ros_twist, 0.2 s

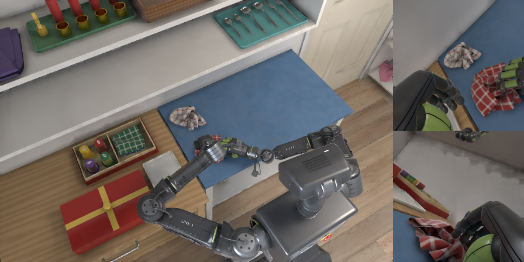R 503 8 833, 56 50 -66, 49 44 75, 27, tips 15 26 124, 21 67 125, 4 68 125, -12 67 122, -28 71 109. L 451 107 1003, 0 0 -100, -98 18 0, 35, tips 15 -22 124, 21 -72 126, 4 -72 126, -13 -72 122, -27 -74 110. Base. Camera -127 440 2206, 49 -24 -84, -49 -87 -4

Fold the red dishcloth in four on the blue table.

right_twist: {linear: {x: -0.006, y: -0.007, z: -0.005}, angular: {x: 0.00, y: 0.00, z: 0.00}}
right_gripper: {position: 0.021}
right_thumb: {thumb_x: 0.000, thumb_y: 0.007, thumb_z: 0.001}
right_index: {index_x: 0.000, index_y: -0.014, index_z: 0.000}
right_middle: {middle_x: 0.000, middle_y: -0.012, middle_z: 0.000}
right_ring: {ring_x: 0.000, ring_y: -0.015, ring_z: 0.000}
right_little: {little_x: 0.000, little_y: -0.017, little_z: 0.000}
left_twist: {linear: {x: 0.000, y: 0.000, z: 0.000}, angular: {x: 0.00, y: 0.00, z: 0.00}}
left_gripper: {position: 0.035}
left_thumb: {thumb_x: 0.000, thumb_y: 0.000, thumb_z: 0.000}
left_index: {index_x: 0.000, index_y: 0.000, index_z: 0.000}
left_middle: {middle_x: 0.000, middle_y: 0.000, middle_z: 0.000}
left_ring: {ring_x: 0.000, ring_y: 0.000, ring_z: 0.000}
left_little: {little_x: 0.000, little_y: 0.000, little_z: 0.000}
cmd_vel: {linear: {x: 0.000, y: 0.000}, angular: {z: 0.00}}
